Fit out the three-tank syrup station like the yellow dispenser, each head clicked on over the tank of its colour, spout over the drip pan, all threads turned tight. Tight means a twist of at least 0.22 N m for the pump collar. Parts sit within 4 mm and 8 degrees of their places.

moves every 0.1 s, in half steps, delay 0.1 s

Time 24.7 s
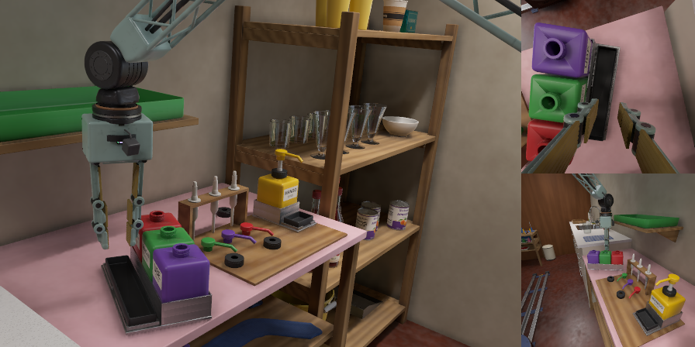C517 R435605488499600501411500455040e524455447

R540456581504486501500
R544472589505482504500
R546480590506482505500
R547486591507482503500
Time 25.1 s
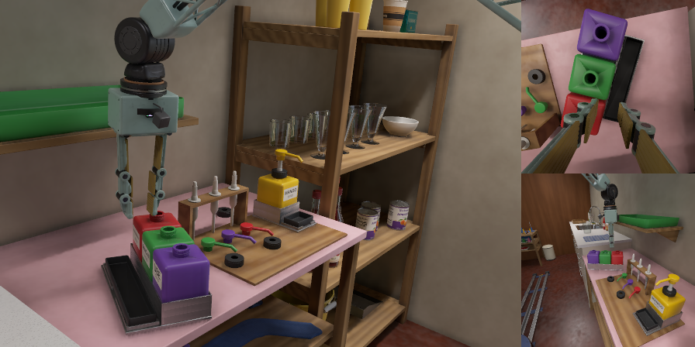C517 R445595507495600505417499444040e535446456

R547488591507484503500
R547484591507484503500
R549484593507484503500
R547488591507484503500
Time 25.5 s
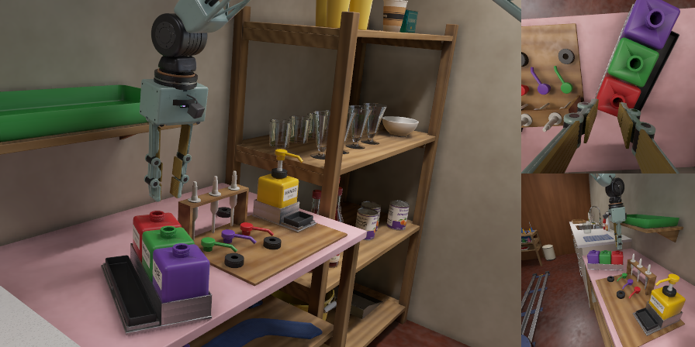C517 R456593527492599508425499434040e543442465

R546488593508484506500
R547486591508482506500
R543486583507484503500
R536488570506488502500
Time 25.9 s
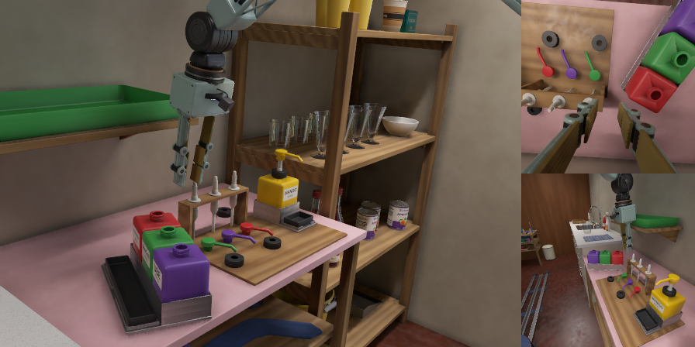C517 R464590544487599511433499425040e550441472

R523492549505492504500
hold
R502498504503500500500
hold
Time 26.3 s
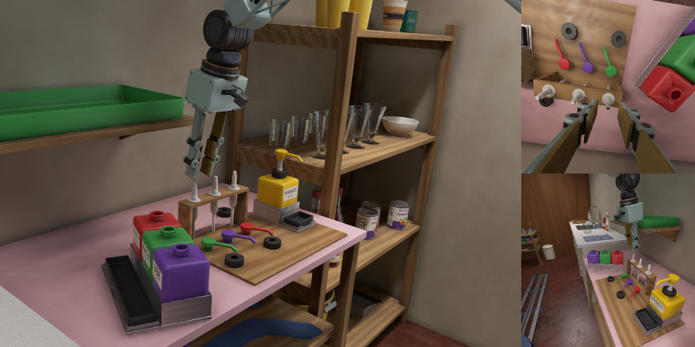C517 R468589553484598512437499422040e555440478

hold
R496522502
R493546505
R492556507
